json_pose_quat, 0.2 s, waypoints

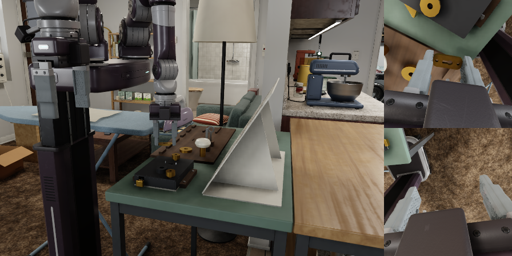R 190 -478 247, 1 1 -100, 0 -100 -1, 94. L 264 -89 70, -1 0 -100, -97 -24 1, 45. Base. Camera 532 -983 352, -19 95 -25, 98 20 1
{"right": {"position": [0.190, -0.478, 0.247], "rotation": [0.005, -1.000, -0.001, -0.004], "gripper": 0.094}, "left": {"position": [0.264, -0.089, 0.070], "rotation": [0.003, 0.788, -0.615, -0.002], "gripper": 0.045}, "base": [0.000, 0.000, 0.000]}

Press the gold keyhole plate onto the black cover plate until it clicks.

{"right": {"position": [0.189, -0.478, 0.248], "rotation": [0.006, -1.000, -0.001, -0.003]}, "left": {"position": [0.271, -0.103, 0.073], "rotation": [0.000, 0.906, -0.422, -0.001], "gripper": 0.035}}
